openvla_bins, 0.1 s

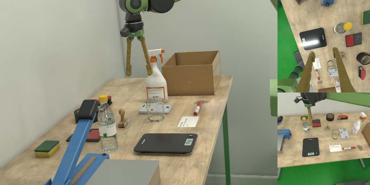R 2 -78 1611, 11 95 28, -96 2 29, 66. Camera 1538, -10 -96 -28

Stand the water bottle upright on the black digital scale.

111 132 123 127 128 127 162
